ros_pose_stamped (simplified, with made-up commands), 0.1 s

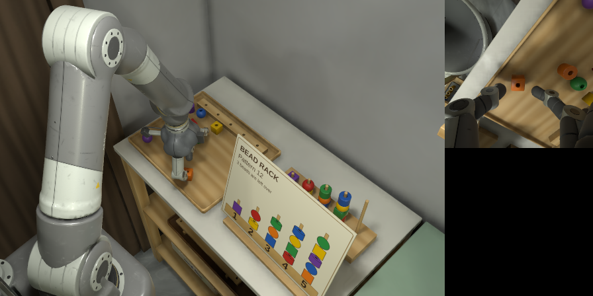R 486 176 65, 5 2 -100, 86 51 5, 44, tips 0 -35 176, 30 124 157, 0 33 178, -30 122 160. Base. Camera -20 -485 1116, 45 46 -77, 67 -74 -5
pose: {position: {x: 0.4859, y: 0.1764, z: 0.0646}, orientation: {x: 0.494, y: 0.869, z: 0.022, w: 0.014}}
gripper: {position: 0.0443}
thumb: {thumb_x: 0.0000, thumb_y: -0.0348, thumb_z: 0.1760}
index: {index_x: 0.0303, index_y: 0.1240, index_z: 0.1574}
middle: {middle_x: 0.0000, middle_y: 0.0328, middle_z: 0.1775}
ring: {ring_x: -0.0303, ring_y: 0.1218, ring_z: 0.1596}
base: {forward: 0.0000, left: 0.0000, turn_left: 0.000}

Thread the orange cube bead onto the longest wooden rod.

pose: {position: {x: 0.4862, y: 0.1763, z: 0.0605}, orientation: {x: 0.495, y: 0.869, z: 0.021, w: 0.013}}
gripper: {position: 0.0424}
thumb: {thumb_x: 0.0000, thumb_y: -0.0323, thumb_z: 0.1760}
index: {index_x: 0.0303, index_y: 0.1242, index_z: 0.1571}
middle: {middle_x: 0.0000, middle_y: 0.0309, middle_z: 0.1780}
ring: {ring_x: -0.0303, ring_y: 0.1260, ring_z: 0.1555}
base: {forward: 0.0001, left: 0.0000, turn_left: 0.000}
